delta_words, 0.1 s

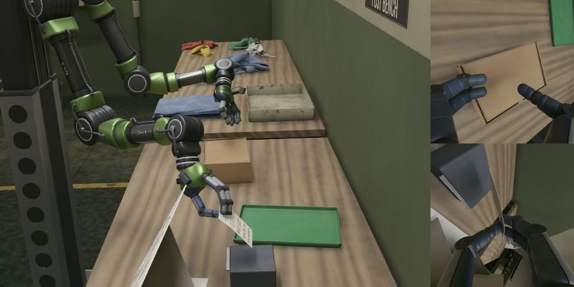R -11 619 1188, 59 47 -66, 61 -79 -2, 0, tips 0 -7 144, 12 6 146, -12 6 146. L 32 663 1970, 20 87 -45, -39 -35 -85, 46, tips 0 32 130, 12 -31 130, -12 -31 131. Base. Camera 819, -2 35 94, 100 5 0

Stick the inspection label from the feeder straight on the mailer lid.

R right 1 up 6 near 1 tipaway 0t500507497i500492496m500492497 L right 0 close 1t500500500i500500500m500501501 B500500500
